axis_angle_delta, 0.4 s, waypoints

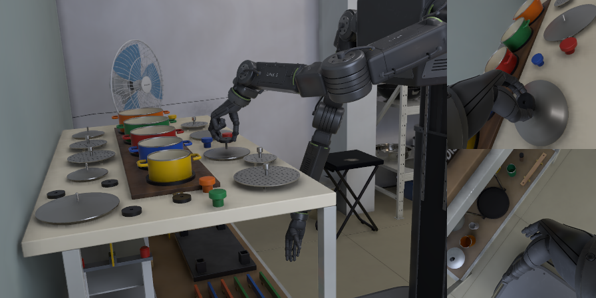R 276 -277 441, 27 73 -63, 10 -68 -73, 81, tips 13 -10 103, 18 89 104, 3 90 105, -11 90 102, -24 88 86. L 532 -174 903, 0 -1 -100, -74 67 -1, 32, tips 13 -14 104, 20 -58 105, 5 -59 105, -9 -35 47, -18 -35 43. Base. Camera 911 1029 1177, -29 -93 -24, -95 31 -6

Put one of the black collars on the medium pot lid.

right position: 0.0 0.0 0.0; index: 0.0 0.0 0.0; ring: 0.0 0.0 0.0
left position: 0.0 0.0 -1.3; gripper: 1.7; thumb: 0.1 -1.0 -0.1; index: -0.1 0.3 0.0; middle: 0.0 0.5 -0.1; ring: 0.0 0.0 0.0; little: 0.0 0.0 0.0
